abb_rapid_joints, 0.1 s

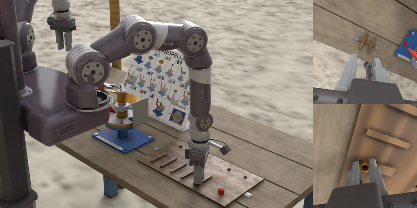R joints 23 63 25 89 1 2 -144, 387 -328 23, 1 0 -100, 87 49 1, 18. L joints 33 34 -1 107 0 39 -18, 401 413 308, 0 0 -100, 26 -96 0, 30. Torso joints 859. Base. Camera -705 -1216 945, 64 64 -42, 71 -71 0
T_ROB_R: MoveAbsJ [23.2,63.5,24.8,88.6,1.0,2.5,-143.8], vmax, fine, tool0;
T_ROB_R: g_MoveTo 18.1;
T_ROB_L: MoveAbsJ [33.5,34.4,-0.9,106.8,0.1,39.4,-18.3], vmax, fine, tool0;
T_ROB_L: g_MoveTo 30.2;
Set_torso [858.9];
Set_base [0.0,0.0,0.0];

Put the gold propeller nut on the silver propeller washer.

T_ROB_R: MoveAbsJ [23.0,62.3,24.8,89.6,0.4,2.6,-143.3], vmax, fine, tool0;
T_ROB_R: g_MoveTo 0.0;
Set_base [0.0,0.1,0.0];
